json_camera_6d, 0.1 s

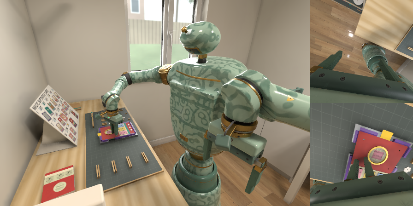R -239 173 889, -1 92 38, -80 -23 55, 17. L 183 171 384, 0 92 39, -55 -33 76, 110. Base. Camera 555, 1 -92 -39
{"right": {"position": [-0.239, 0.173, 0.889], "rotation": [-0.596, 0.303, -0.743, -0.803, -0.234, 0.549], "gripper": 0.017}, "left": {"position": [0.183, 0.171, 0.384], "rotation": [-0.832, 0.215, -0.511, -0.555, -0.330, 0.764], "gripper": 0.110}, "base": [0.000, 0.000, 0.000]}

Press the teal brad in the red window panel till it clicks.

{"right": {"position": [-0.239, 0.181, 0.892], "rotation": [-0.596, 0.302, -0.744, -0.803, -0.235, 0.548], "gripper": 0.017}, "left": {"position": [0.183, 0.171, 0.384], "rotation": [-0.832, 0.216, -0.511, -0.555, -0.330, 0.764], "gripper": 0.110}, "base": [0.000, 0.000, 0.000]}
